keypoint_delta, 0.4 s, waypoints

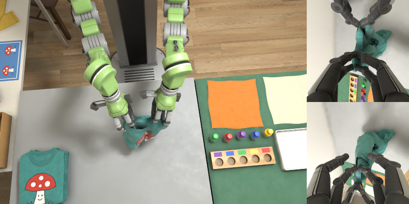R -93 884 217, 25 90 -35, -11 39 91, 44, tips 18 -29 147, 18 31 147, -18 7 148, -18 -8 148. L 20 880 230, -21 89 -41, -11 39 91, 0, tips 19 3 147, 18 -6 148, -18 -16 145, -18 0 144. Base. Camera 1179, 0 95 32, 100 0 0

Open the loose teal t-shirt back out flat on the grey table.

R498460513501492492502495481t500500500i500500500m500455464r500546463 L500460513500496487500494488t500469478i500546463m500541474r500463469 B500500500
